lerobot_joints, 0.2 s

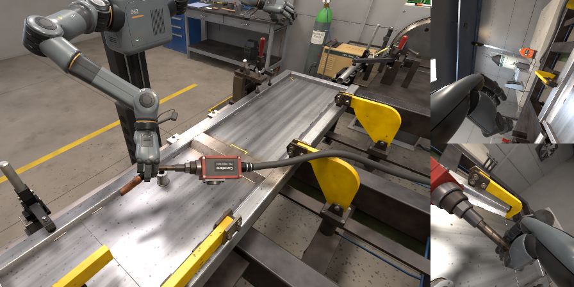R joints 65 78 -93 97 44 -61 90, 616 -439 228, -11 -17 -98, 81 -59 1, 0, tips 12 47 119, 24 49 122, 6 58 125, -14 43 57. L joints 58 123 -60 120 -139 39 -137, 550 501 493, 40 61 -69, -90 14 -40, 38, tips 17 -20 124, 26 -74 125, 6 -74 124, -15 -75 121. Torso joints 929. Camera 1115 -735 787, -49 61 -63, 77 63 1
{"right_j1.pos": 64.7, "right_j2.pos": 77.5, "right_j3.pos": -93.1, "right_j4.pos": 96.9, "right_j5.pos": 43.6, "right_j6.pos": -61.0, "right_j7.pos": 89.9, "right_grip.pos": 0, "right_thumb_x.pos": 12.3, "right_thumb_y.pos": 46.8, "right_thumb_z.pos": 119.4, "right_index_x.pos": 23.8, "right_index_y.pos": 49.4, "right_index_z.pos": 121.9, "right_middle_x.pos": 5.6, "right_middle_y.pos": 58.3, "right_middle_z.pos": 125.3, "right_ring_x.pos": -13.6, "right_ring_y.pos": 43.2, "right_ring_z.pos": 56.5, "left_j1.pos": 58.3, "left_j2.pos": 123.3, "left_j3.pos": -59.5, "left_j4.pos": 120.2, "left_j5.pos": -139.2, "left_j6.pos": 38.8, "left_j7.pos": -137.3, "left_grip.pos": 40, "left_thumb_x.pos": 16.7, "left_thumb_y.pos": -19.5, "left_thumb_z.pos": 123.8, "left_index_x.pos": 26.0, "left_index_y.pos": -74.1, "left_index_z.pos": 124.7, "left_middle_x.pos": 5.6, "left_middle_y.pos": -74.3, "left_middle_z.pos": 124.4, "left_ring_x.pos": -15.0, "left_ring_y.pos": -74.5, "left_ring_z.pos": 121.3, "t1.pos": 929.2}

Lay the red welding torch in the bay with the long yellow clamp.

{"right_j1.pos": 60.4, "right_j2.pos": 79.0, "right_j3.pos": -93.6, "right_j4.pos": 96.7, "right_j5.pos": 40.0, "right_j6.pos": -57.8, "right_j7.pos": 94.1, "right_grip.pos": 0, "right_thumb_x.pos": 21.3, "right_thumb_y.pos": 72.8, "right_thumb_z.pos": 105.4, "right_index_x.pos": 22.7, "right_index_y.pos": 38.5, "right_index_z.pos": 116.9, "right_middle_x.pos": 5.6, "right_middle_y.pos": 37.2, "right_middle_z.pos": 114.2, "right_ring_x.pos": -13.5, "right_ring_y.pos": 43.5, "right_ring_z.pos": 56.8, "left_j1.pos": 58.4, "left_j2.pos": 123.3, "left_j3.pos": -59.5, "left_j4.pos": 120.1, "left_j5.pos": -139.2, "left_j6.pos": 38.8, "left_j7.pos": -137.3, "left_grip.pos": 40, "left_thumb_x.pos": 16.6, "left_thumb_y.pos": -19.7, "left_thumb_z.pos": 124.0, "left_index_x.pos": 26.2, "left_index_y.pos": -74.2, "left_index_z.pos": 124.6, "left_middle_x.pos": 5.6, "left_middle_y.pos": -74.3, "left_middle_z.pos": 124.4, "left_ring_x.pos": -15.2, "left_ring_y.pos": -74.3, "left_ring_z.pos": 121.1, "t1.pos": 929.8}
